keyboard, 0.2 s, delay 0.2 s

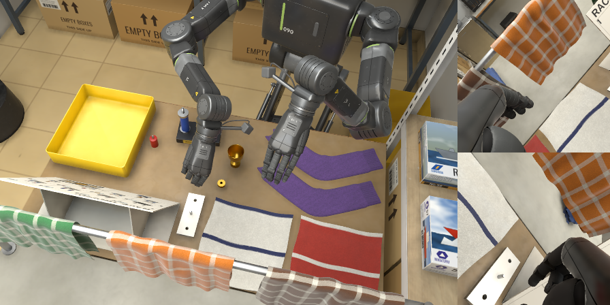R -77 1022 571, -26 96 5, -11 2 -99, 13, tips 15 27 124, 15 66 125, 6 44 74, -10 40 66, -22 39 60. L 127 832 520, 0 100 0, 50 0 87, 96, tips 15 12 123, 21 -106 124, 4 -106 125, -13 -107 122, -28 -104 102. Base. Camera 1173, 1 84 54, 100 -1 0

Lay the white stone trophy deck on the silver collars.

R> a3 f12 s13 e1 j1
